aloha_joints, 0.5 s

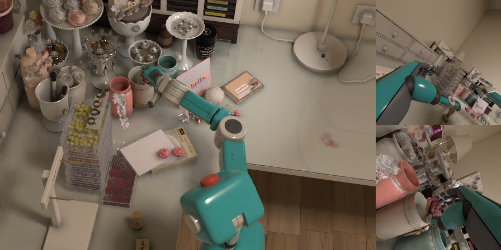R joints -15 89 31 65 49 -32 28, 356 -582 155, 30 -49 -82, 69 -48 54, 27, tips 10 13 81, 13 49 83, 3 50 82, -8 45 81, -18 45 72. L joints 43 72 -48 126 26 21 133, 321 69 179, -18 -97 16, -97 15 -17, 63, tips 10 8 81, 14 -69 82, 3 -70 83, -8 -70 80, -19 -69 68. Torso joints 217. Camera 143 682 1603, 3 -61 -79, -99 -13 6
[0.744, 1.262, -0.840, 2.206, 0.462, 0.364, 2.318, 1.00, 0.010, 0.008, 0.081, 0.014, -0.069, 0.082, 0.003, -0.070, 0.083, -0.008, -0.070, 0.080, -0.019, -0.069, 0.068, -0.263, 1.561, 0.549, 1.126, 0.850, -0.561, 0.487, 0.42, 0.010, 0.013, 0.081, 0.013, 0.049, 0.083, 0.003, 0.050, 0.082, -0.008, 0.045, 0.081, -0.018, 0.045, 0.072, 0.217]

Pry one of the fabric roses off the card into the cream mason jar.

[0.749, 1.268, -0.835, 2.214, 0.466, 0.359, 2.322, 1.00, 0.010, 0.008, 0.081, 0.014, -0.069, 0.082, 0.003, -0.070, 0.083, -0.008, -0.070, 0.080, -0.019, -0.069, 0.068, -0.974, 1.969, 0.543, 0.529, 1.092, -0.188, 1.109, 0.18, 0.010, 0.020, 0.080, 0.014, 0.046, 0.082, 0.003, 0.048, 0.082, -0.008, 0.045, 0.081, -0.018, 0.046, 0.072, 0.215]
